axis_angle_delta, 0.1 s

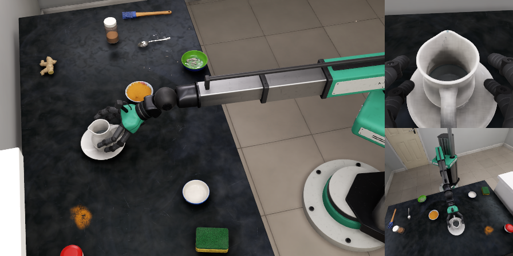R 835 710 71, 63 59 -50, 69 -72 0, 96, tips 18 -56 146, 18 56 147, -18 56 146, -18 -56 147. Camera 126 1333 1320, 30 -51 -80, -85 -53 1

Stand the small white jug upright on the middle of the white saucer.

position: 0.0 0.0 2.8; rotation: -0.62 0.76 0.19 0.1; gripper: 9.7; thumb: 0.0 0.0 0.0; index: 0.0 0.0 0.0; middle: 0.0 0.0 0.0; ring: 0.0 0.0 0.0
